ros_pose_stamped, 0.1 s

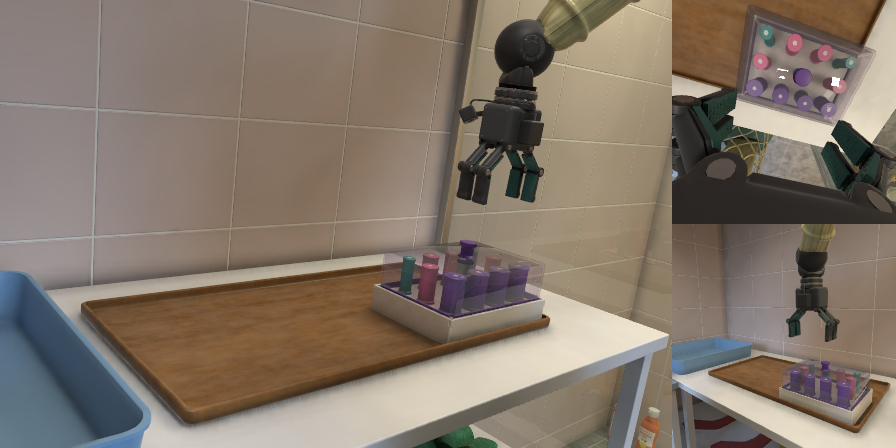R 577 -281 227, 2 0 -100, -13 -99 0, 112. Camera 96 612 372, 66 -72 -21, -72 -69 11
pose: {position: {x: 0.5775, y: -0.2808, z: 0.2271}, orientation: {x: 0.998, y: -0.064, z: 0.010, w: 0.001}}
gripper: {position: 0.1115}

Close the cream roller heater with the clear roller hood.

pose: {position: {x: 0.5549, y: -0.2691, z: 0.2369}, orientation: {x: 0.998, y: -0.064, z: 0.007, w: 0.001}}
